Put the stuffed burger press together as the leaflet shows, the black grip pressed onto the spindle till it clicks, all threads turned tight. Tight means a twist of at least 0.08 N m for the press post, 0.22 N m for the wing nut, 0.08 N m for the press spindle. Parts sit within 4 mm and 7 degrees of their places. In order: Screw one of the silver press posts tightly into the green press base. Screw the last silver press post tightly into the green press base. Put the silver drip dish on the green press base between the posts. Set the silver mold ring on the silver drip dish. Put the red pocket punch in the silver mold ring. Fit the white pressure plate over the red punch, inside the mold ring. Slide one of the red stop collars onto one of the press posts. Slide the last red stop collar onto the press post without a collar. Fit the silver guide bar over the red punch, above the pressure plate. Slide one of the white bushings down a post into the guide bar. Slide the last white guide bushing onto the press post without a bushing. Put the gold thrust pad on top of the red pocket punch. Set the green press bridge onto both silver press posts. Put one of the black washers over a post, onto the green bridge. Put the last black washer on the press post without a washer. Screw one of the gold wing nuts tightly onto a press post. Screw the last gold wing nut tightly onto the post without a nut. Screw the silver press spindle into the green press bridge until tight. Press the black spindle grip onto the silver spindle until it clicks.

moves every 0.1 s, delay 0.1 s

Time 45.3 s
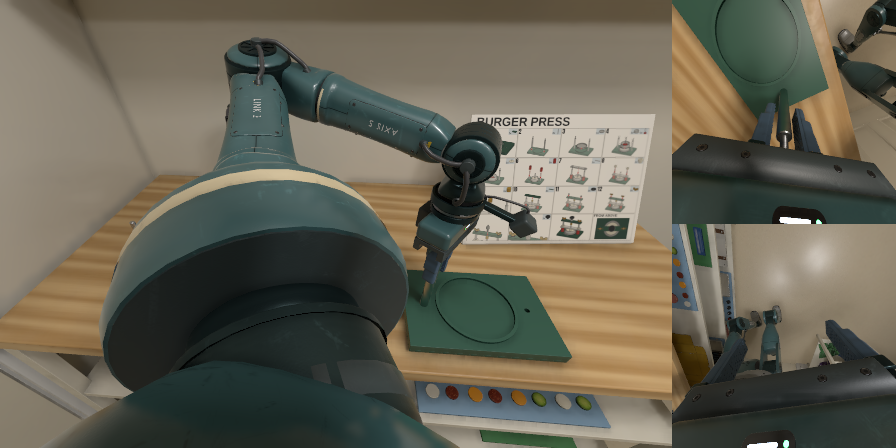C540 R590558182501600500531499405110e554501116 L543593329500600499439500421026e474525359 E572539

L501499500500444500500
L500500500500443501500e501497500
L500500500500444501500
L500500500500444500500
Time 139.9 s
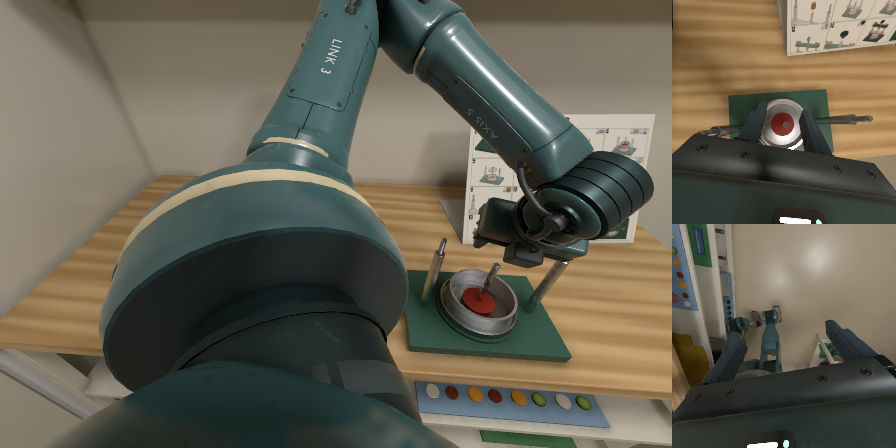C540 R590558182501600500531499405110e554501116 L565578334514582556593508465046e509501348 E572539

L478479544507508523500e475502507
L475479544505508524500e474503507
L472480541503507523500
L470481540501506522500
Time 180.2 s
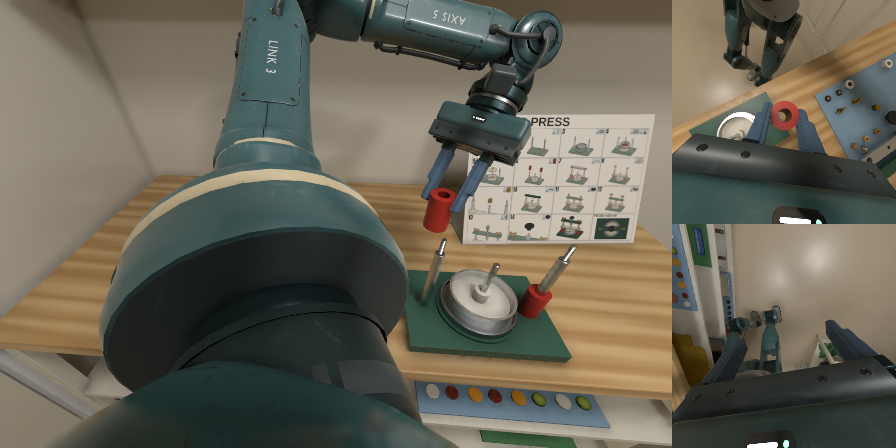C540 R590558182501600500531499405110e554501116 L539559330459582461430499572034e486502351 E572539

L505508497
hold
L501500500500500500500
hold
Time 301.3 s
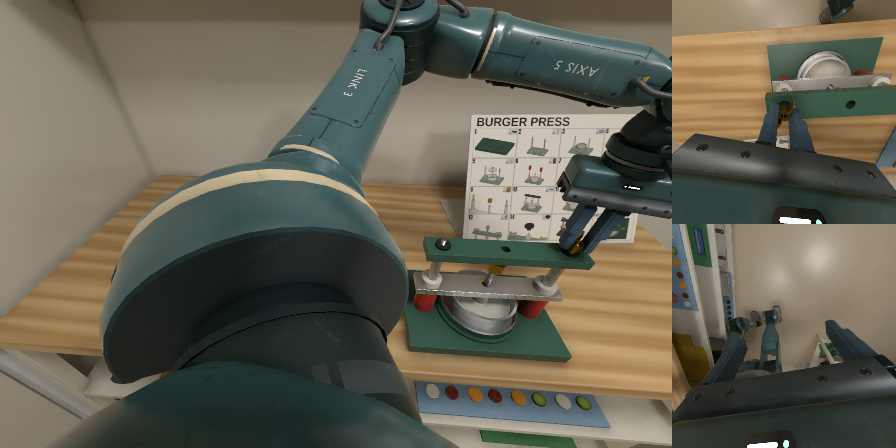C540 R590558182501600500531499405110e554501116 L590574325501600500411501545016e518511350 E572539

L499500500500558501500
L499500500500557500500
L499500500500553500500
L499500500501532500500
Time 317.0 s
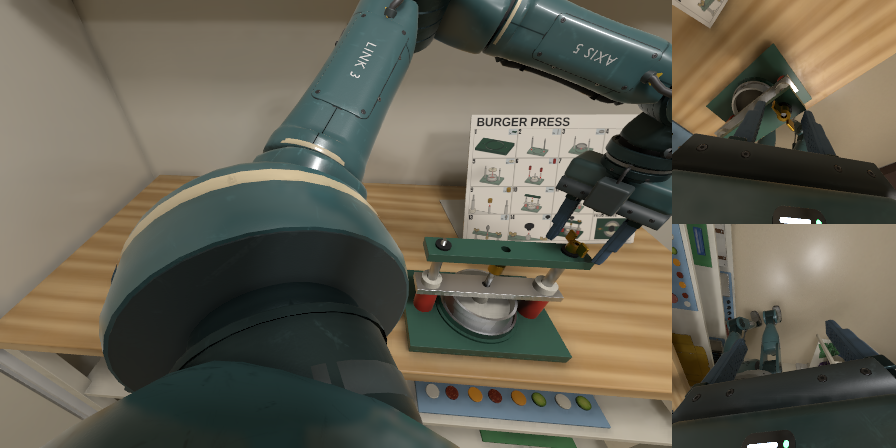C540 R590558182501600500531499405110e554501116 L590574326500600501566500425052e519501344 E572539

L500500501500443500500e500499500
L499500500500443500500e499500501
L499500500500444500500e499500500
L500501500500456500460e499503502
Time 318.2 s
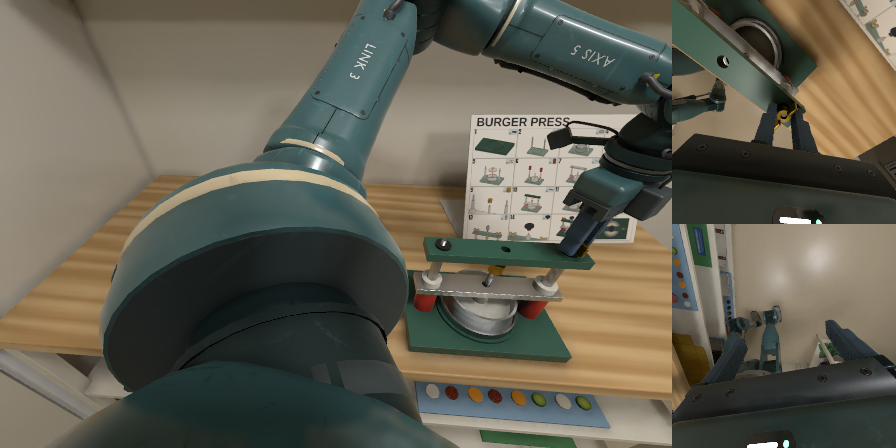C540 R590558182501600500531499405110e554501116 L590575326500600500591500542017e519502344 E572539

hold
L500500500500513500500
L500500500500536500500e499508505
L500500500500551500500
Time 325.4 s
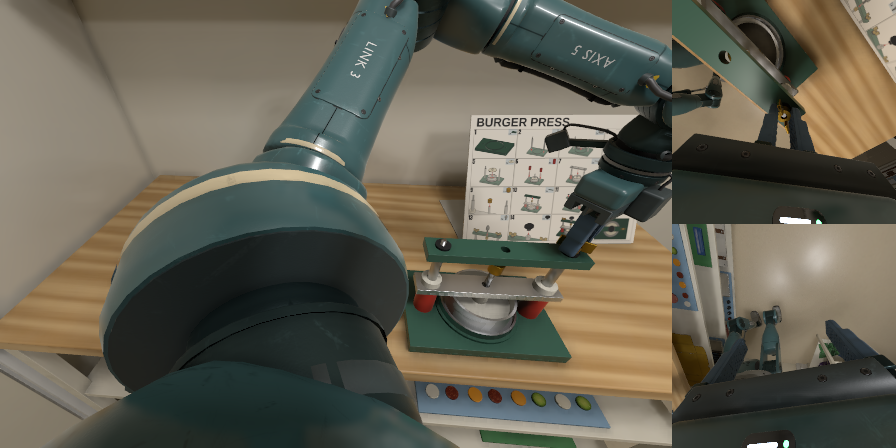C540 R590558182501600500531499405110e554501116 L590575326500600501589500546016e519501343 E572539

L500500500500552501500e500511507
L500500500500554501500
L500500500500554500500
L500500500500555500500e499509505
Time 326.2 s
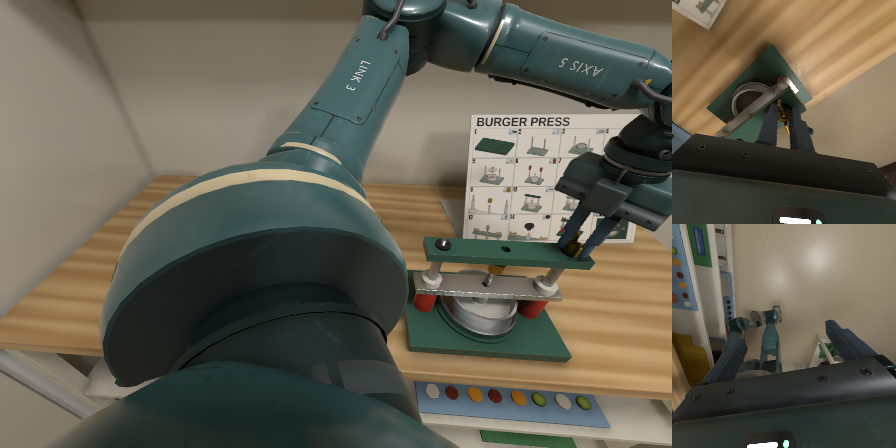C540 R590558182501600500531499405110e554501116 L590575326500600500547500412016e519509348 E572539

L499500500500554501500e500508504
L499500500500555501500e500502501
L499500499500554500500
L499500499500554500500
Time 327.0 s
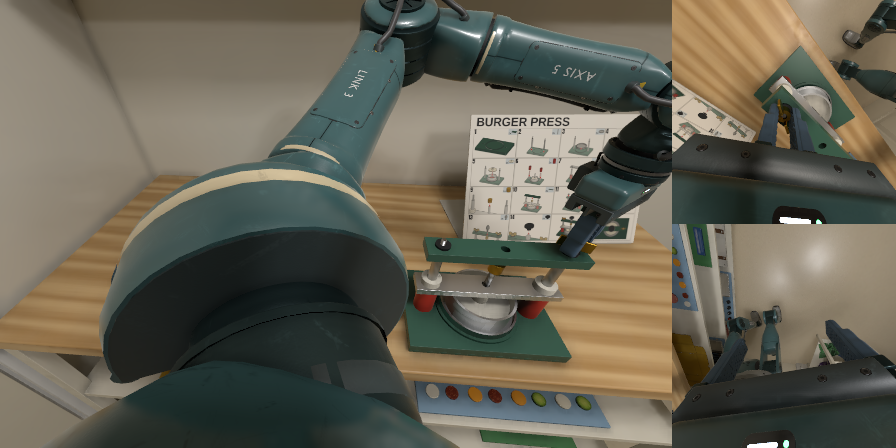C540 R590558182501600500531499405110e554501116 L590575325501600500408501461016e519511350 E572539

L499500500500554500500e499498499
L499500500500554501500
L499500500500555501500
L499500500500550501500e500499500
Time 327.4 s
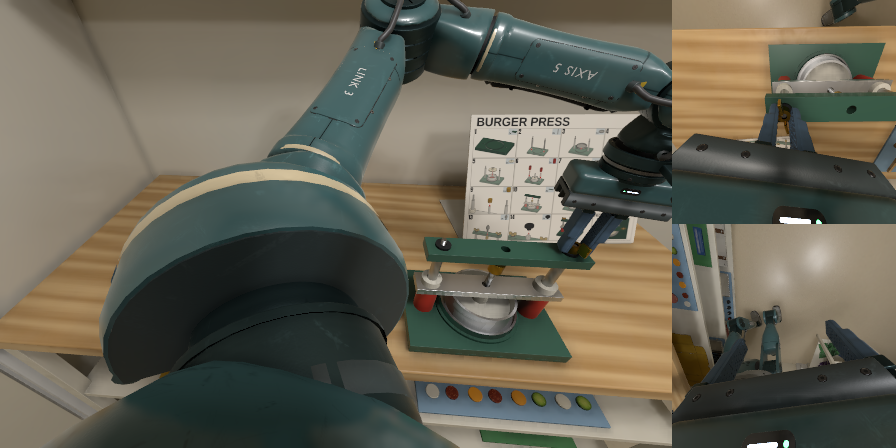C540 R590558182501600500531499405110e554501116 L590575325501600500409501541016e519511349 E572539

L499500500500532500500
hold
L499500500500503500500
hold
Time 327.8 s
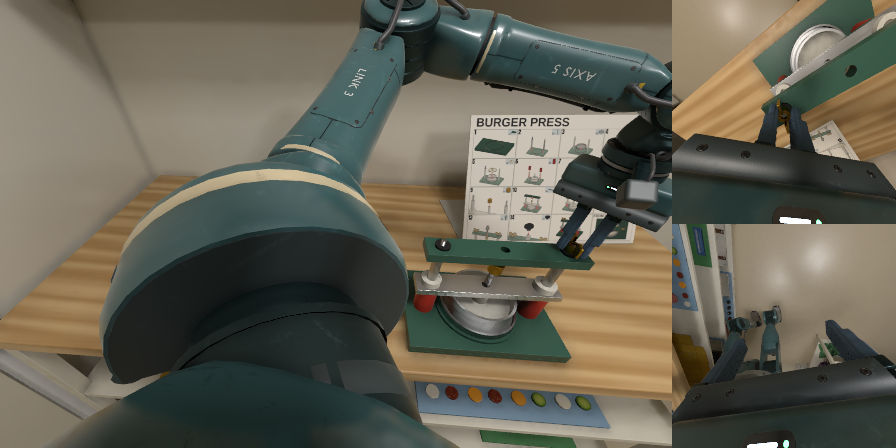C540 R590559182501600500531499405110e554501116 L590575325501600500437500578016e519511349 E572539

L499500500500501500514
hold
hold
hold
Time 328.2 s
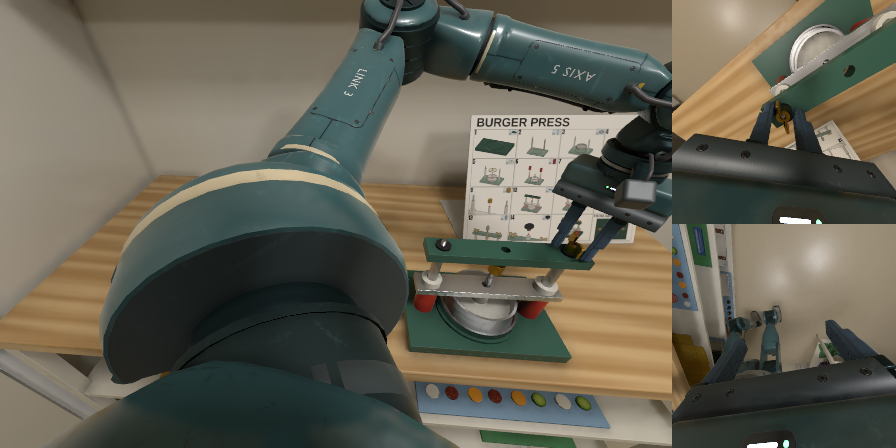C540 R590558182501600500531499405110e554501116 L590575325501600500438500578030e519511349 E572539

hold
hold
L500488500
L499476502501499500508
L494470514506493500500
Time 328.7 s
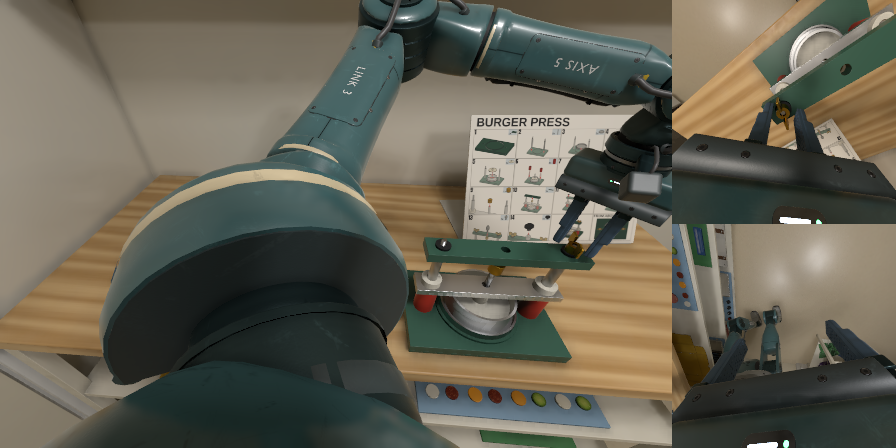C540 R590558182501600500531499405110e554501116 L590572325501600500438500578031e518510349 E572539

L487470528510485500500
L481474539513479499500
L476479544514477498500
L473482543513477498500e474498506
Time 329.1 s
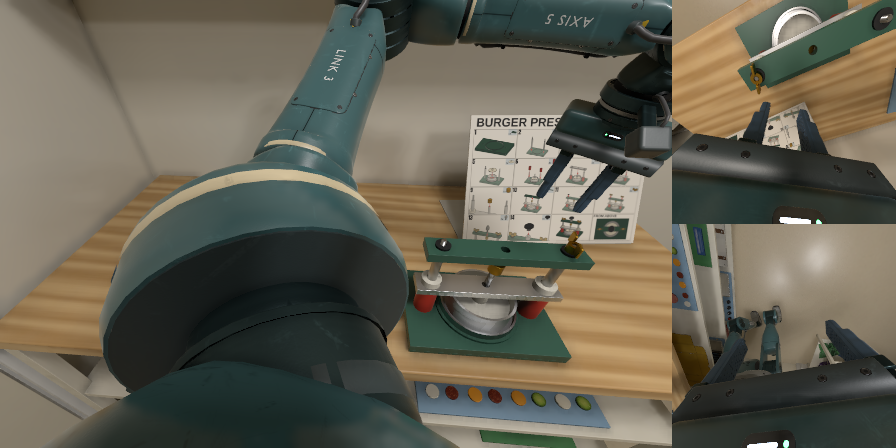C540 R590558182501600500531499405110e554501116 L583559339500599516421490560038e512504349 E572539

L471483542513476497500e474501507
L469484540512477496500e473503507
L467485538511477496500
L464487537509477495500
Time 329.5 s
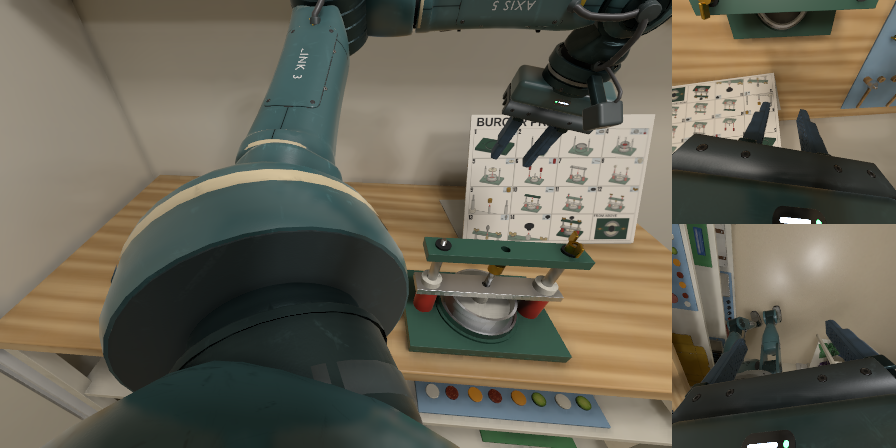C540 R590558182501600500531499405110e554501116 L570552357496594533404487526038e499504352 E572539

L462488534509477495500
L460490532508477495500e468503502
L459492530507477494500e465498497
L457493527507477493500e464500496
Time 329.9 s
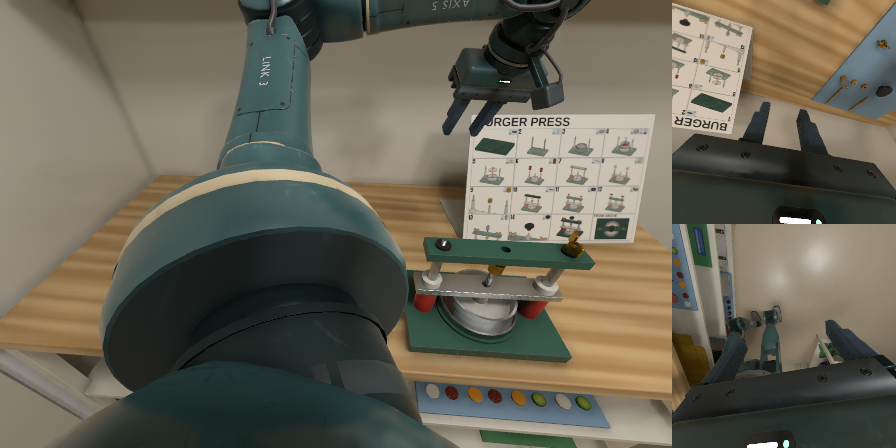C540 R590558182501600500531499405110e554501116 L553547372491590542401495490038e485507354 E572539

L455496524506477493500e464503495
L454500521505477493500e463504493
L452503519504476493500e462500488
L451507515503476492500e461491481
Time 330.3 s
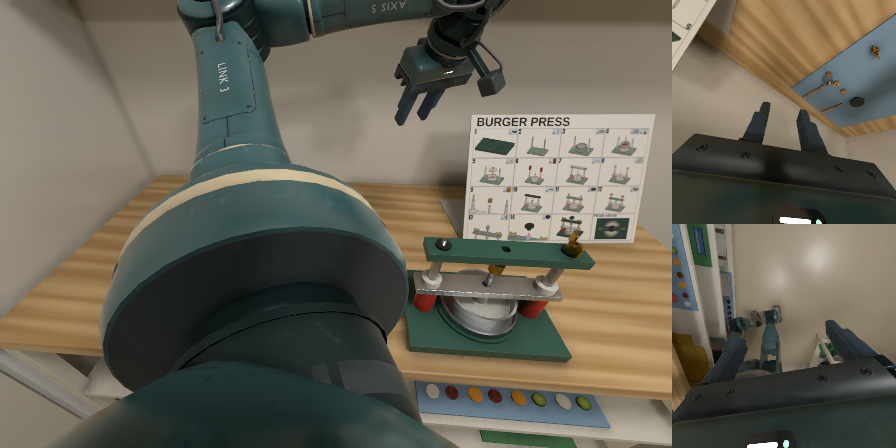C540 R590558182501600500531499405110e554501116 L533546383485588546411508456038e469508352 E572539

L449511512502475491500e461488476
L450515507501475491500e463494477
L453519503500476491500
L456524499499477491500
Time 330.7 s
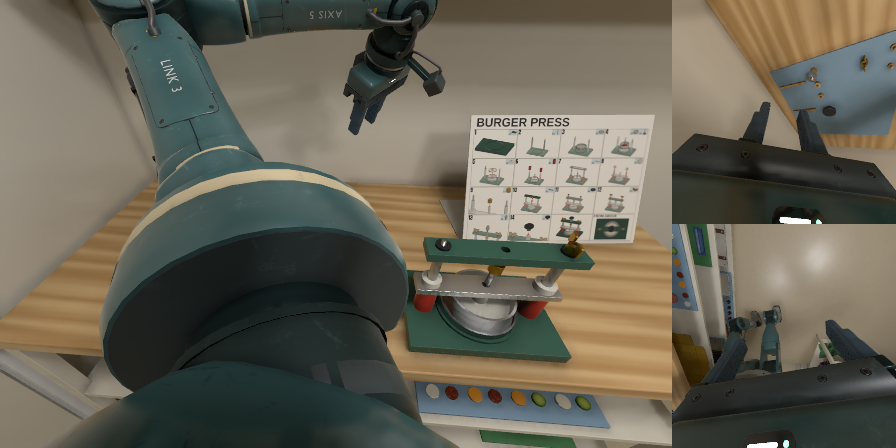C540 R590558182501600500531499405110e554501116 L511552387482589541436521426038e452506343 E572539

L457529495498476491500e470507479
L462532491497477491500e473509480
L466535487496478491500e477507480
L472538483495479491500
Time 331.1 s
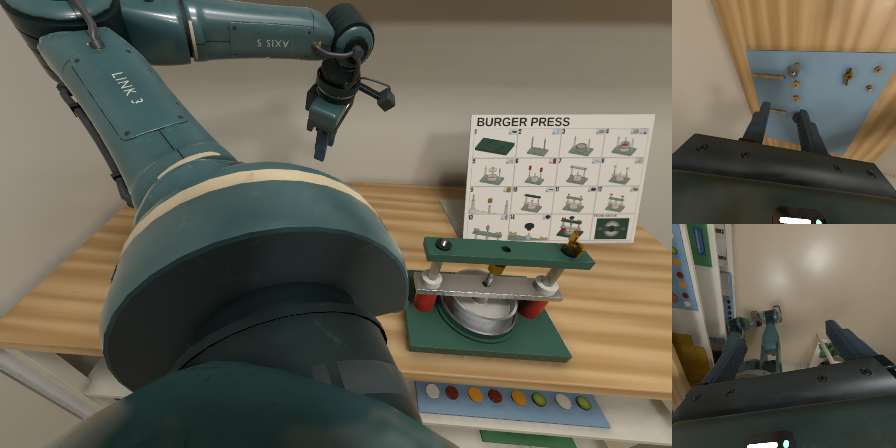C540 R590558182501600500531499405110e554501116 L493565384482593531469525408038e438508333 E572539

L477541479494479490500
L482542476493480491500
L487542474493481491500
L493543472492483491500
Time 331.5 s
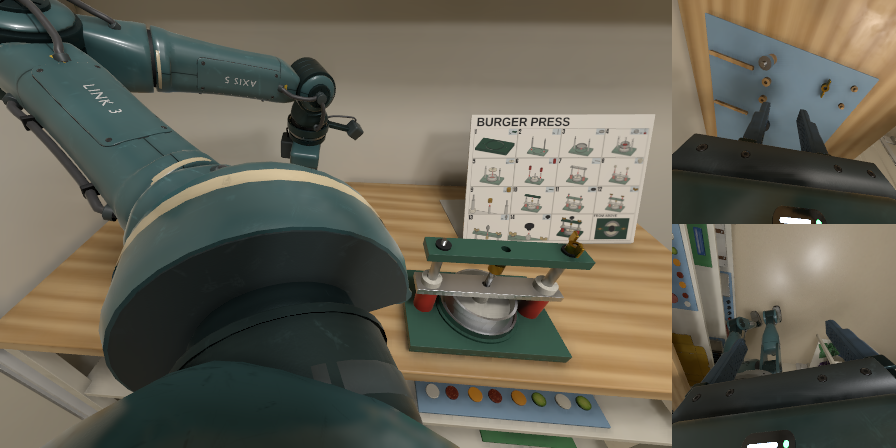C540 R590558182501600500531499405110e554501116 L483584375488598517503518402038e430511325 E572539

L498543471492484492500
L502541471492485493500
L504538473492488494500
L504529482495493496500
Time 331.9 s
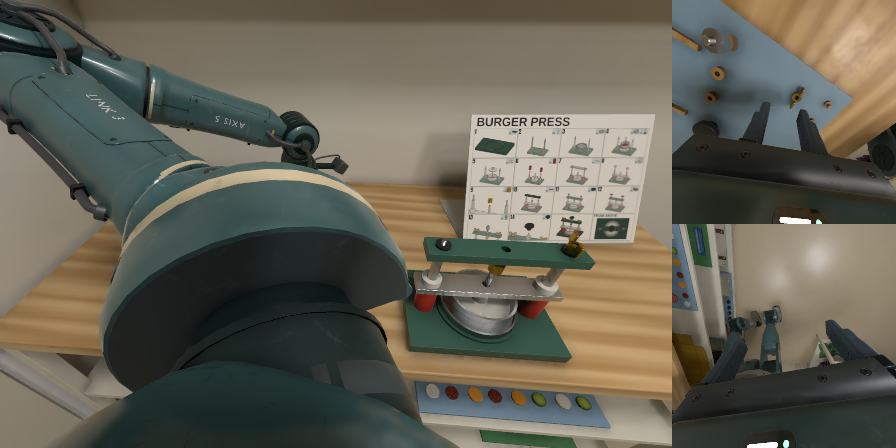C540 R590558182501600500531499405110e554501116 L483602362498600503528504404038e428514324 E572539

L502518492498497498500
L501508498499499499500
L500502500
L500500500
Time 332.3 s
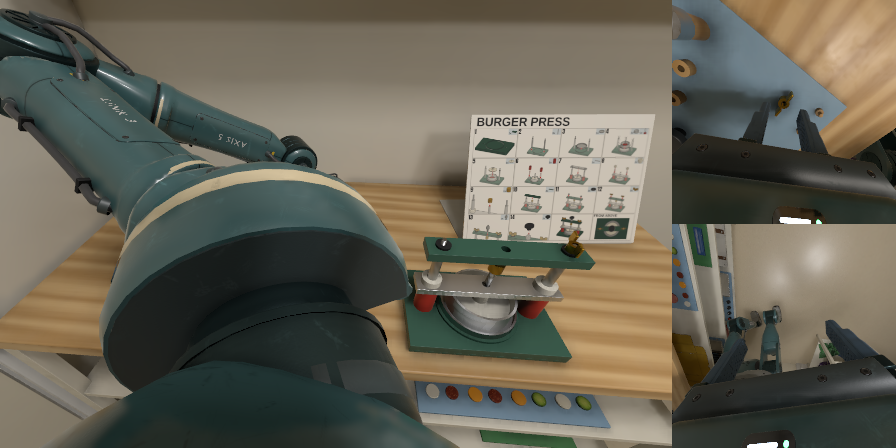C540 R590558182501600500531499405110e554501116 L484609359501600500533499406038e428516326 E572539

hold
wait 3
L500506500
L500512500500501500500
L500516501
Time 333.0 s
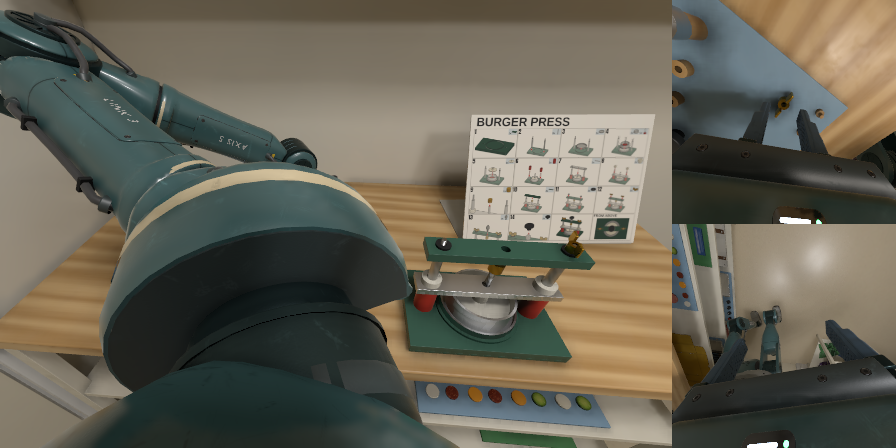C540 R590558182501600500531499405110e554501116 L484611359501600500532500405038e429516327 E572539

L499517501
L500513500
L500508500
hold
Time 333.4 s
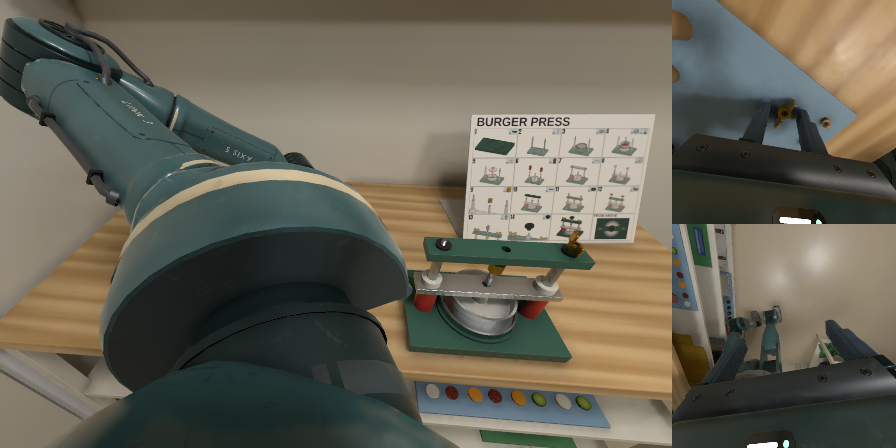C540 R590558182501600500531499405110e554501116 L484617359501600500532499405038e431518330 E572539

L500501500
L500500500500500500462
hold
hold
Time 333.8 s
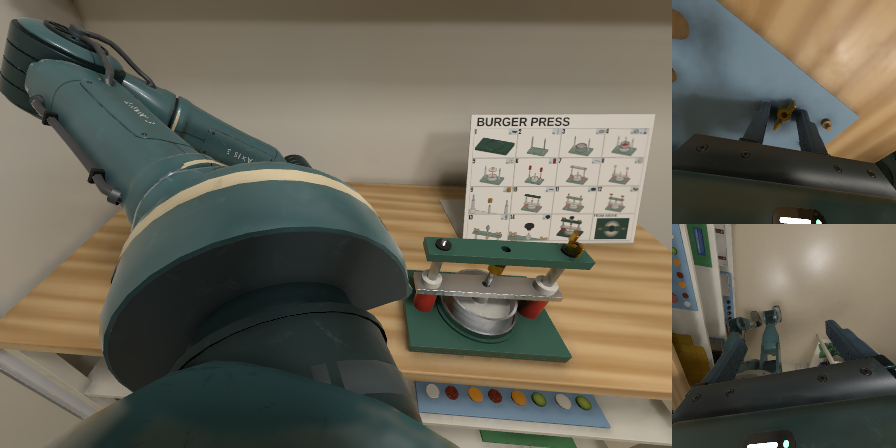C540 R590558182501600500531499405110e554501116 L484618359501600500532499405033e431518331 E572539

hold
hold
hold
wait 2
L500496500
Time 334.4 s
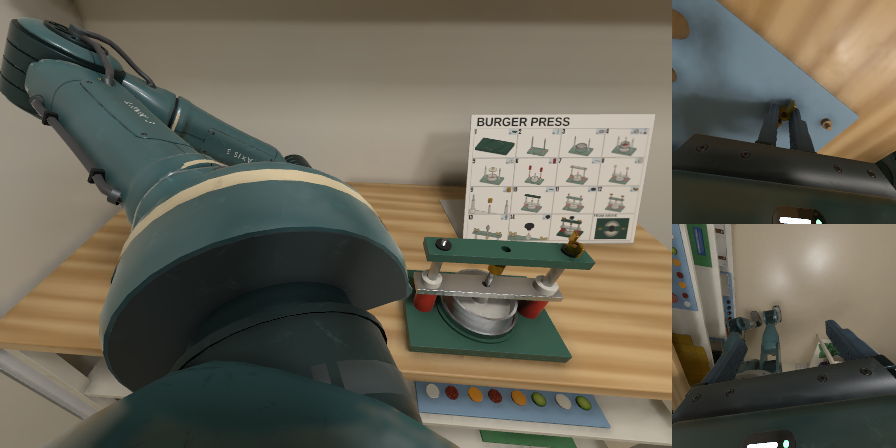C540 R590558182501600500531499405110e554501116 L484618359501600500532499405016e431518331 E572539

L500491500
L500485499
L500483499
L500485500
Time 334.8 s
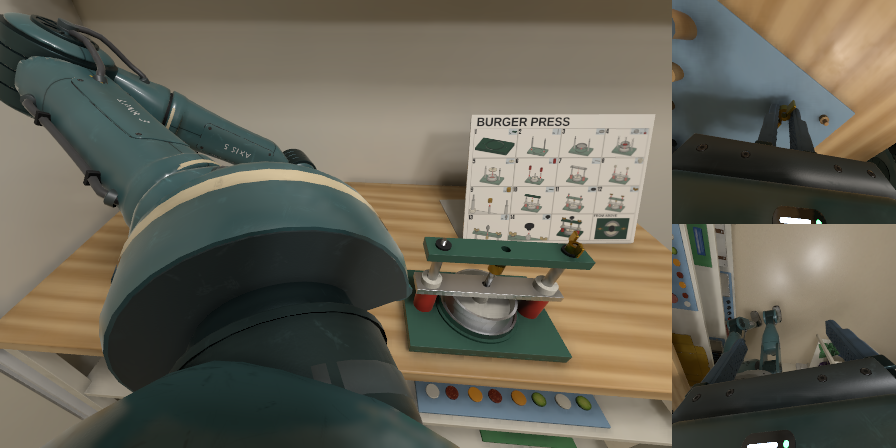C540 R590558182501600500531499405110e554501116 L484614359501600500532500405016e430516329 E572539

L500489500
L500494500
hold
hold
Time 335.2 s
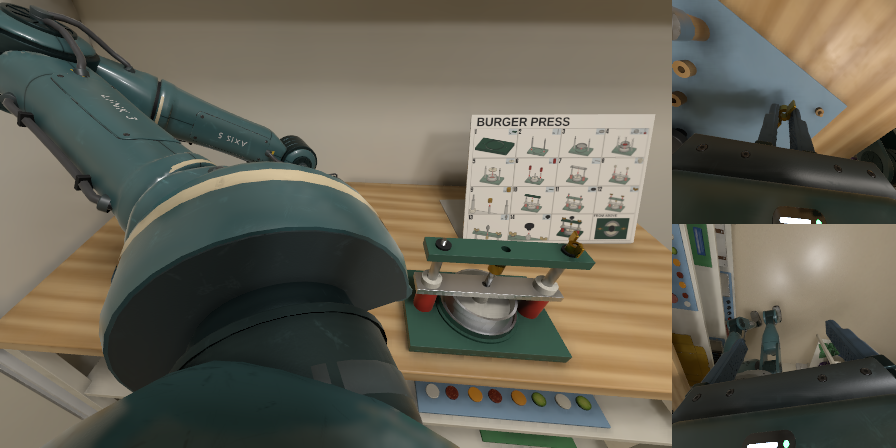C540 R590558182501600500531499405110e554501116 L484609358501600500532499405016e429515326 E572539

hold
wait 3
L502488499500498500500e496500495
L505476498500496500500
L513466493500489500500
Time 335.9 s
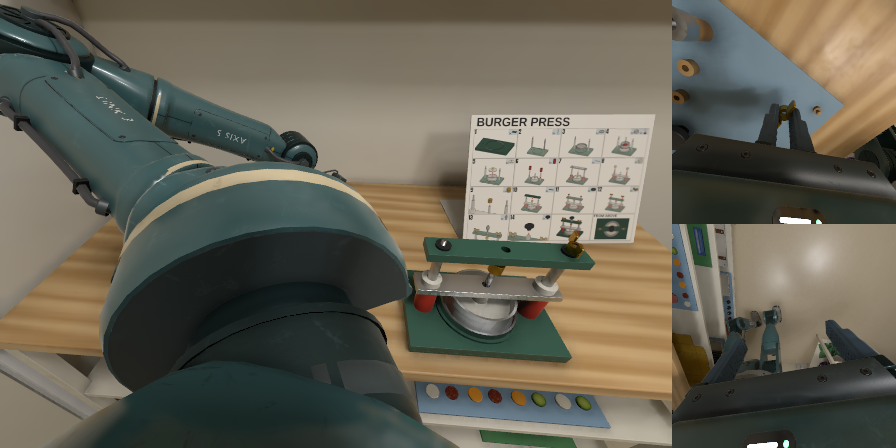C540 R590558182501600500531499405110e554501116 L484606358501600500534499406016e428515325 E572539

L522462489500481500500
L530463485500475500500
L535468483499472500500
L538473482499469500500
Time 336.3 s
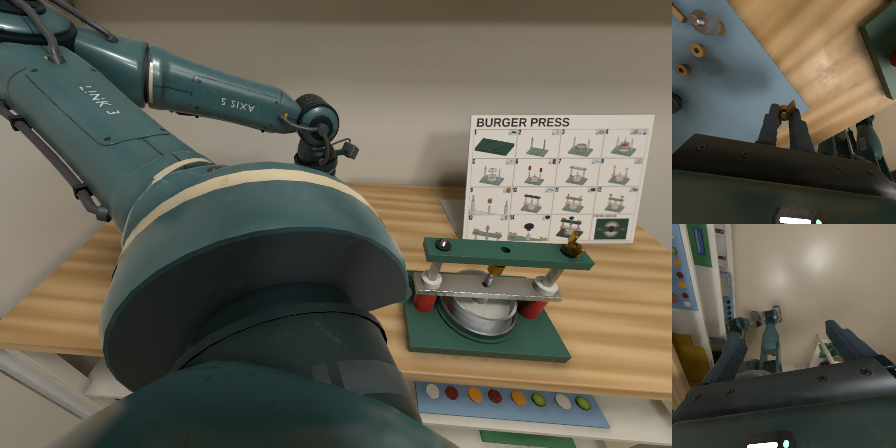C540 R590559182501600500531499405110e554501116 L495590353500600500560500420016e429511324 E572539

L539476480500467500500
L539478480500467500500
L540479480499467499500
L540480480499467499500
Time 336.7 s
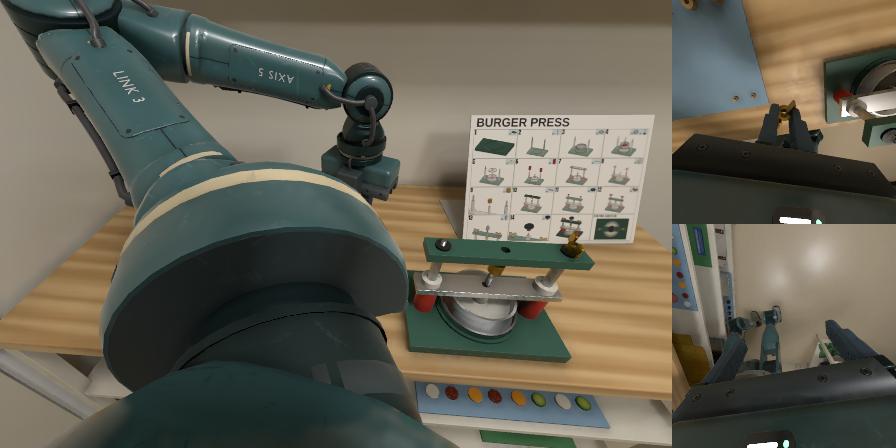C540 R590559182501600500531499405110e554501116 L512579345500600500591500459016e438508333 E572539

L539481480500467500500
L538482481500467500500
L538484482500468499500
L535489483500470499500e539504520
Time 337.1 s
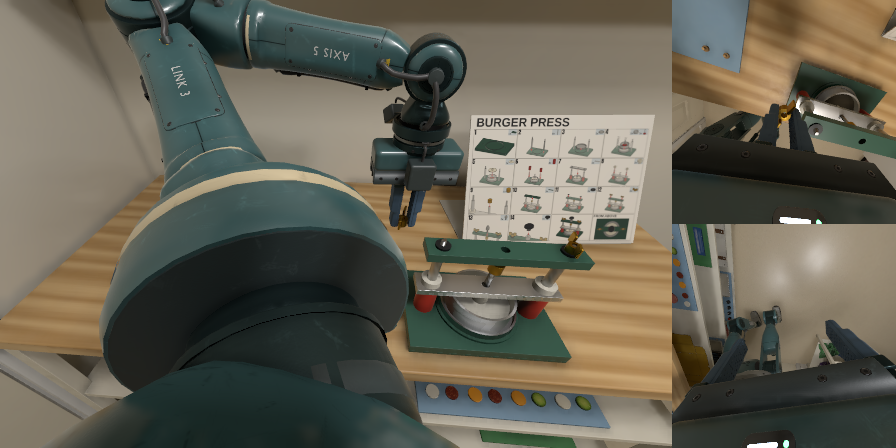C540 R590559182501600500531499405110e554501116 L529570336499600500600501507016e453508345 E572539

L533493484500472499500e537491510
L526499488500478499500e529482501
L516506492500487499500
L508507497500494499500
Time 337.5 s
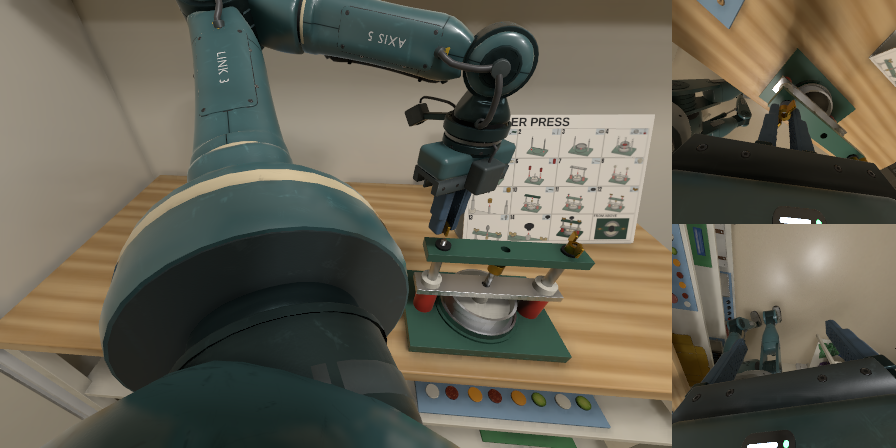C540 R590558182501600500531499405110e554501116 L541569330499600500590501543016e469505350 E572539

L503504500
hold
hold
hold
hold
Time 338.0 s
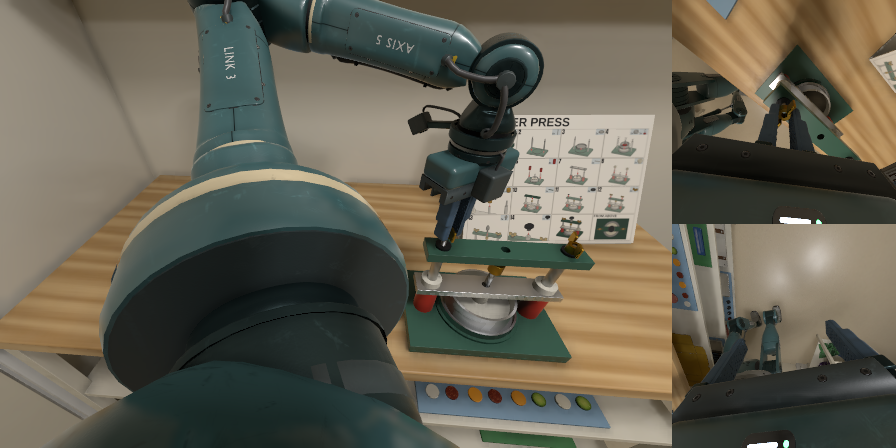C540 R590558182501600500531499405110e554501116 L543571329500600500589500545016e472503350 E572539

hold
L500501499
L500503499
L500504499
L500504499
L500504500
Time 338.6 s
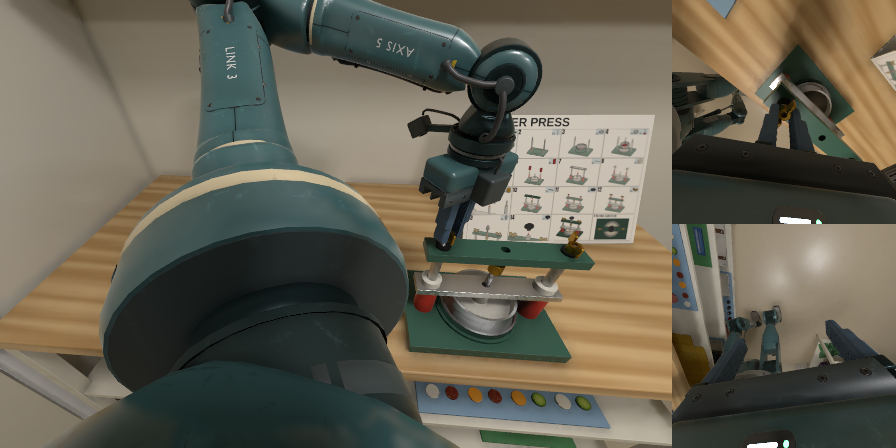C540 R590558182501600500531499405110e554501116 L543572329500600500589500545016e472503350 E572539

L499504500
L499503500
L500503500
L500503500
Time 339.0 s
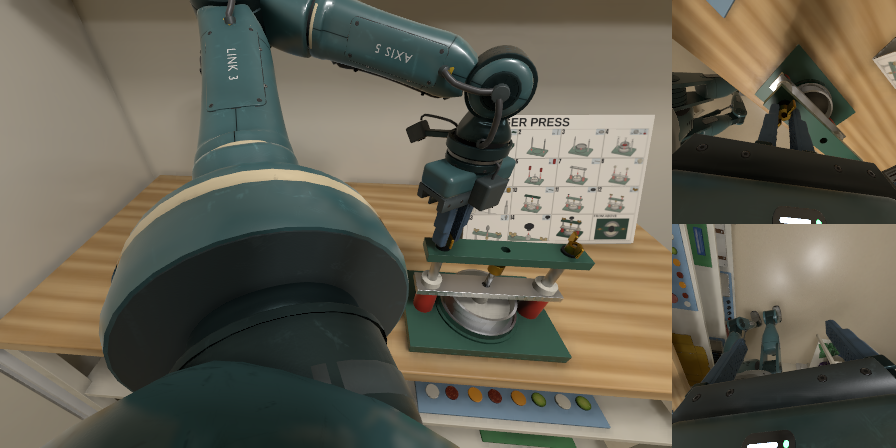C540 R590558182501600500531499405110e554501116 L543573329500600500589500545016e472504350 E572539

L500503500
hold
hold
L500502500500522500500
L500502500500545500500
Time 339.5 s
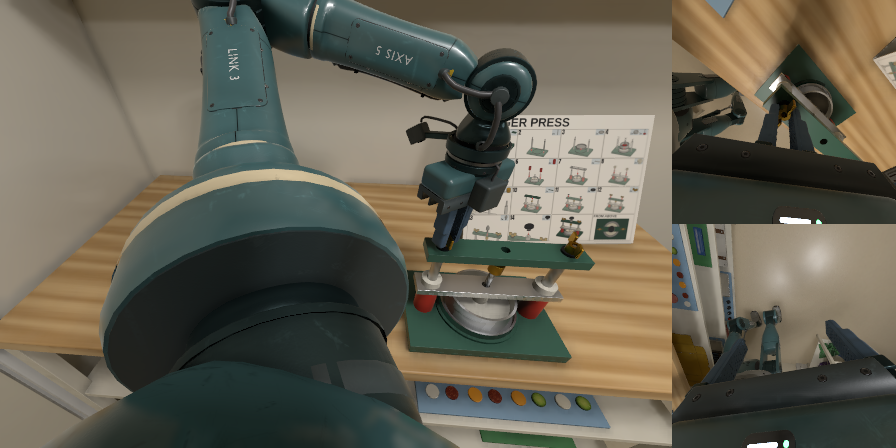C540 R590558182501600500531499405110e554501116 L543574329500600501589500545016e473504351 E572539

L500502500500554500500
L500502500500554500500
L500502500500554500500
L501502500500554499500e500520507
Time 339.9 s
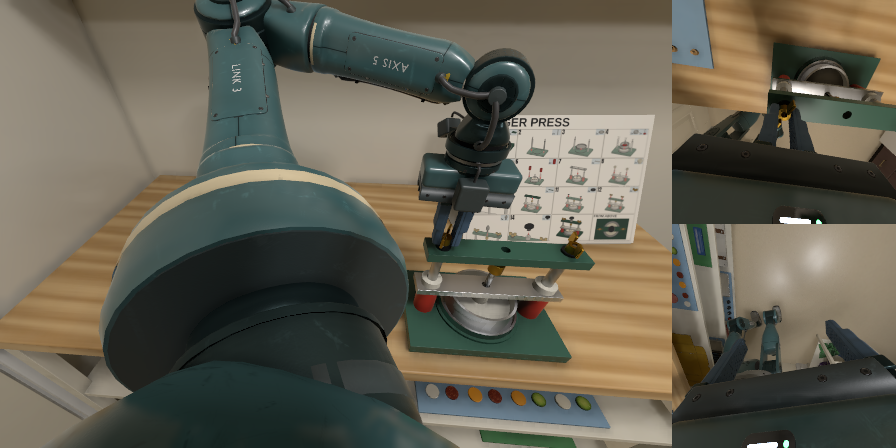C540 R590558182501600500531499405110e554501116 L543574329500600500596500474016e472511354 E572539

L501502500500555499500
L501502500500554500500
L501501499500554500500
L501501499499554499500
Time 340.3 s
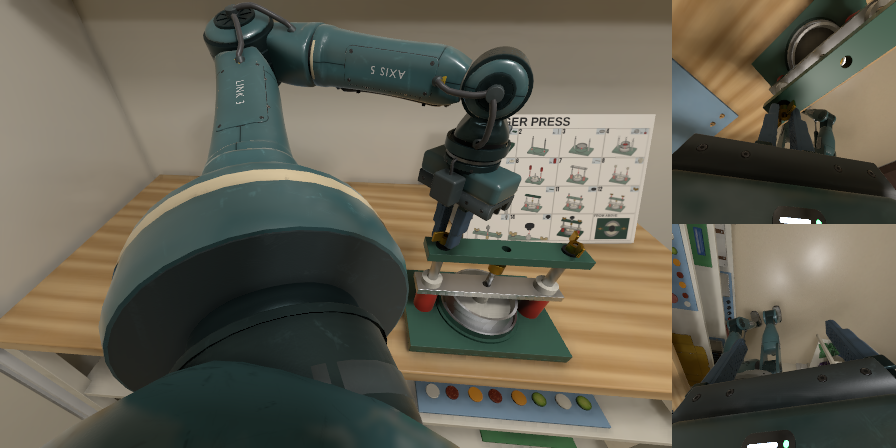C540 R590558182501600500531499405110e554501116 L542573329500600500547500412016e472516356 E572539

L501501499499554499500
L501501499500554500500
L501501499500555500500
L501501499499554500500
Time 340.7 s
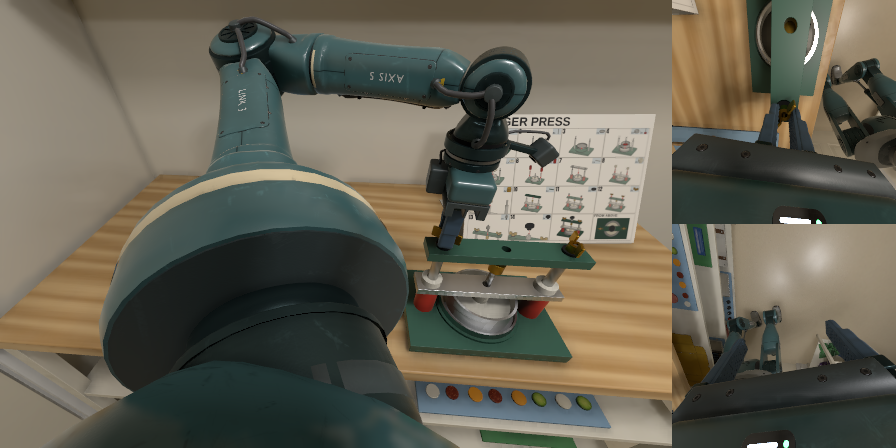C540 R590558182501600500531499405110e554501116 L542574329500600500467500405016e473520357 E572539

L501501499499554500500e502509503
L501501499499554499500
L501501499499555500500
L500501498500554500500
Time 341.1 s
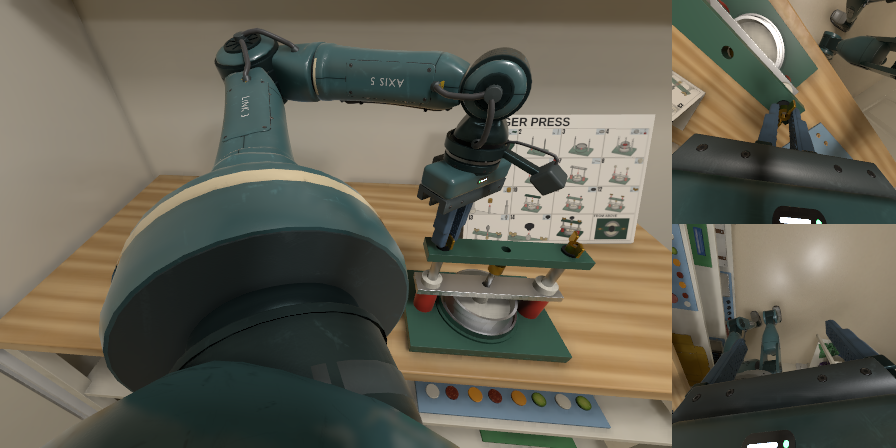C540 R590558182501600500531499405110e554501116 L543574329500600500409500459016e473523358 E572539

L500501498499554500500
L500500499499554500500
L500500499500554500500
L500500499500553500500
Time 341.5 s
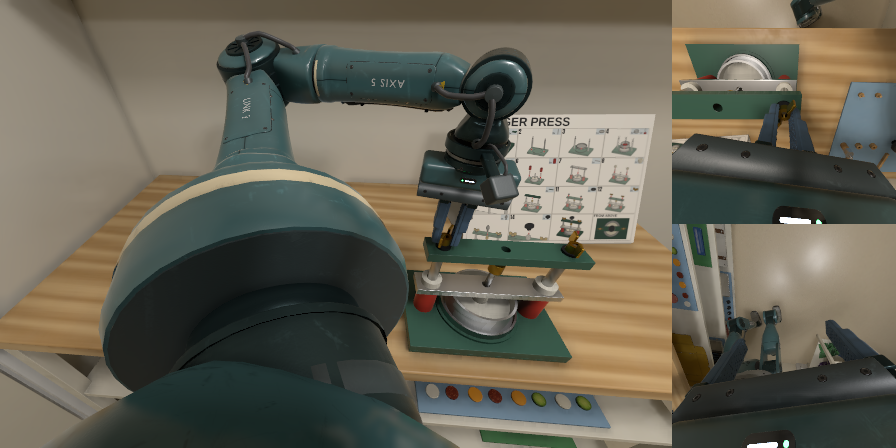C540 R590558182501600500531499405110e554501116 L543574329500600500408500539016e473524358 E572539

L500500499499554500500
L500500499500554500500e501506502
L500500499500554500500
L499500499500550500500
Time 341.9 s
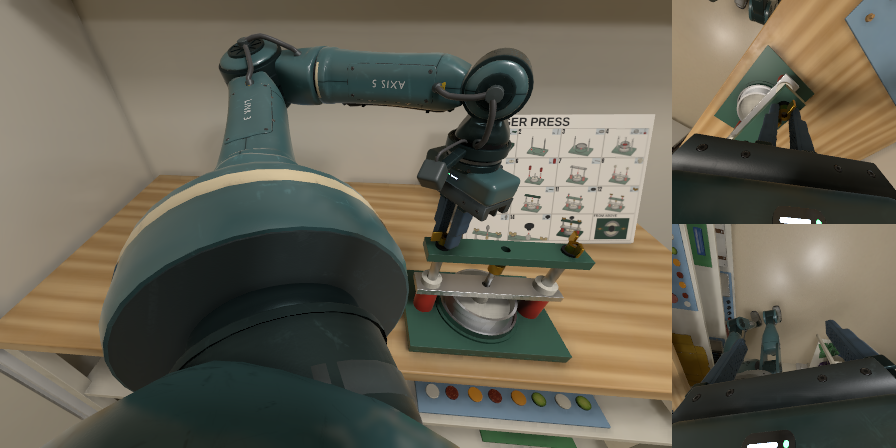C540 R590558182501600500531499405110e554501116 L543574329500600500465500594016e474525359 E572539

L499500499500531500500
hold
hold
L500500500500500500500
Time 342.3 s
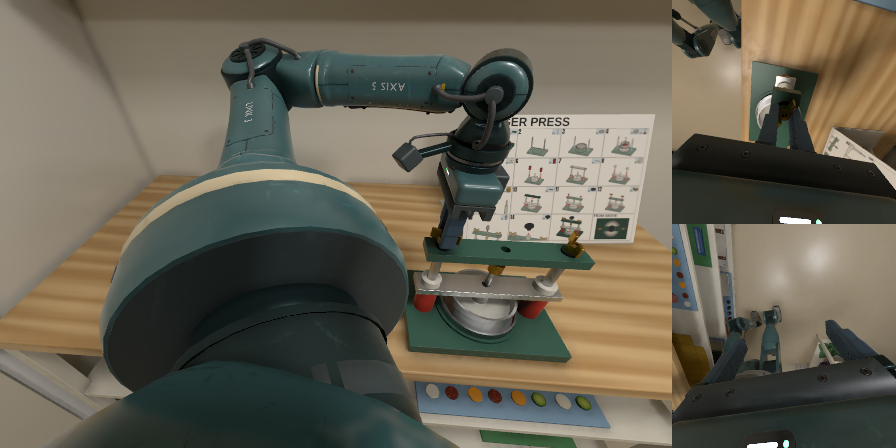C540 R590558182501600500531499405110e554501116 L543574329500600500512500599016e474526359 E572539

hold
hold
L499500499500500500536
hold
L500500500
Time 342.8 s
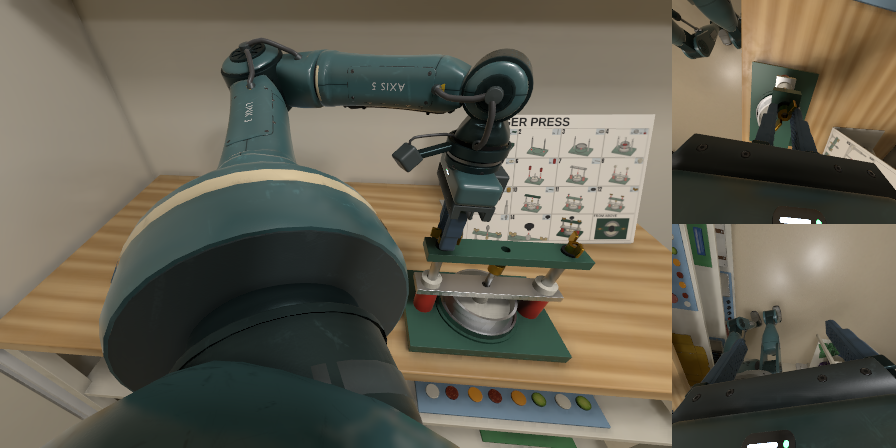C540 R590558182501600500531499405110e554501116 L542574329499600500512500599025e474526359 E572539

hold
hold
hold
L500500500500496500500
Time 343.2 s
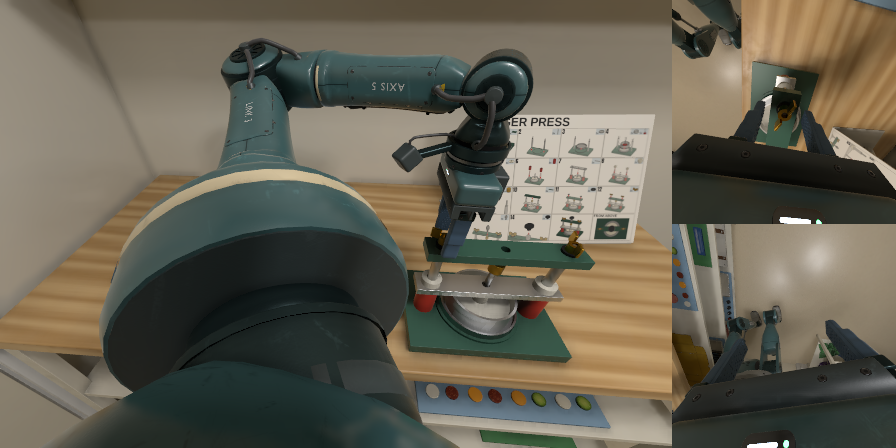C540 R590558182501600500531499405110e554501116 L543574329500600500512500599052e474526359 E572539

L500500500500477500500
L500500500500457500500
L500500500499448500500
L500500500499446500500
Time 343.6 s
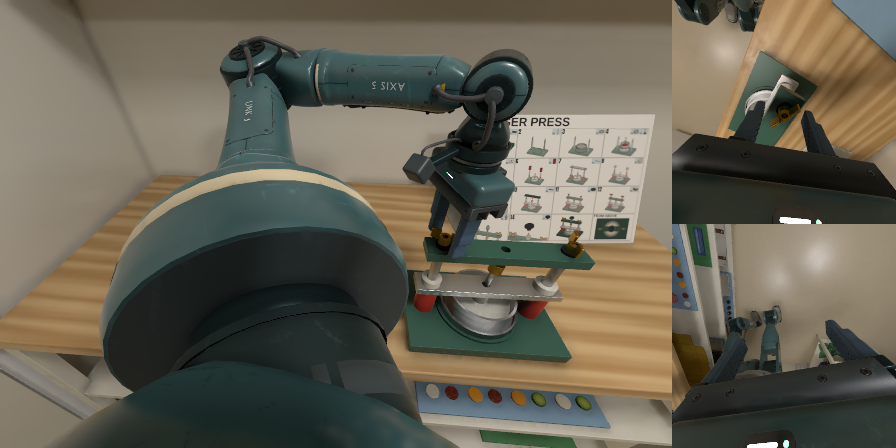C540 R590558182501600500531499405110e554501116 L543574329500600500469500595052e474525359 E572539

L500500500500445500500
L500499500500445500500
L500500500500446500500e499501500
L500500500500446500500
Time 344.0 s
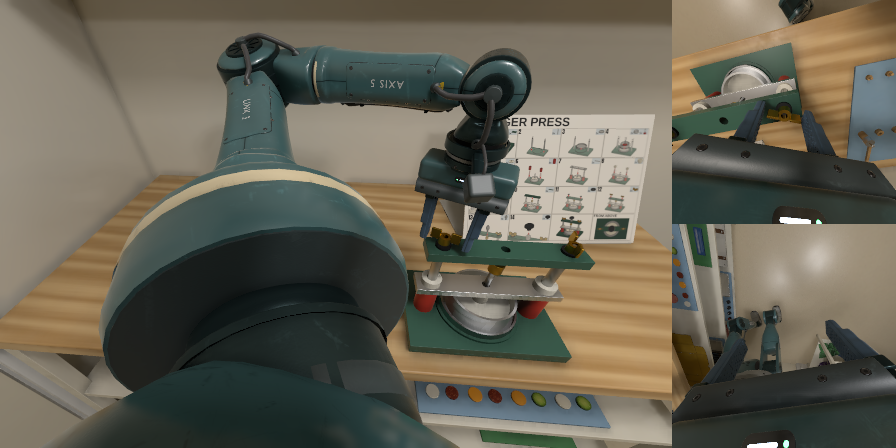C540 R590558182501600500531499405110e554501116 L543574329500600499409500541052e473524359 E572539

L500500500500446500500
L500500500500446500500
L500500500499446500500
L500500500499445500500
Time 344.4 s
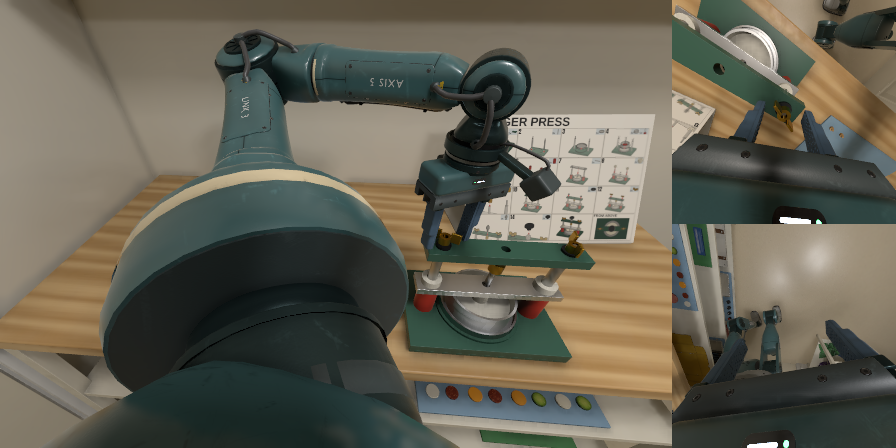C540 R590558182501600500531499405110e554501116 L543574329500600499408500461052e473523358 E572539

L500500500500445501500e499497500
L500500499500446500500
L500500500500446500500
L500500500500446500500
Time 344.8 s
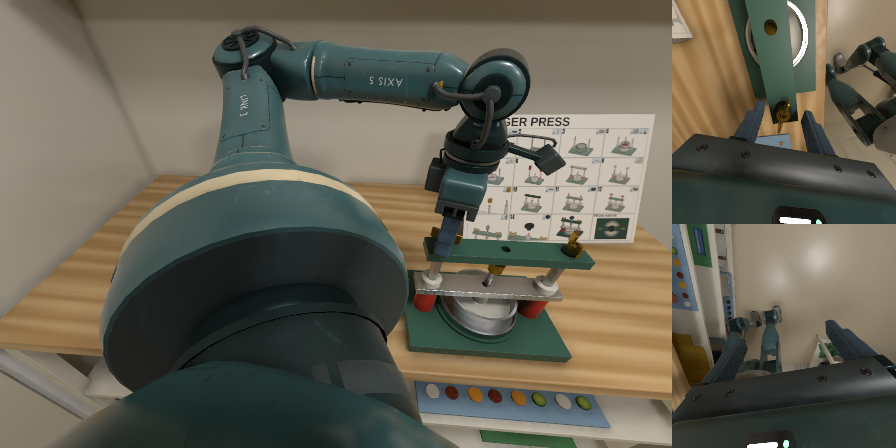C540 R590558182501600500531499405110e554501116 L543574329501600499468500405052e473522358 E572539

L500500500500446500500
L500500500500446500500
L500500500500446500500
L500500500500446500500
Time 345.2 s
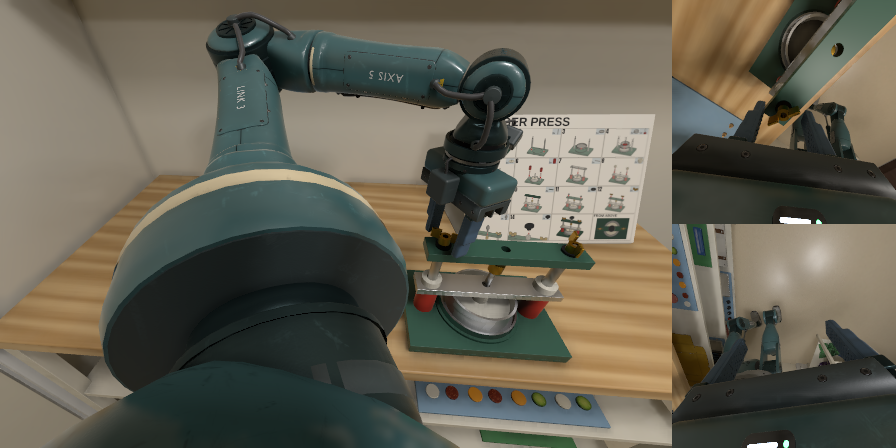C540 R590558182501600500531499405110e554501116 L542574329501600500548500412052e472518357 E572539

L500500500500445501500
L500499500499446500500
L500500500500446500500e500488495
L500500500500446500500
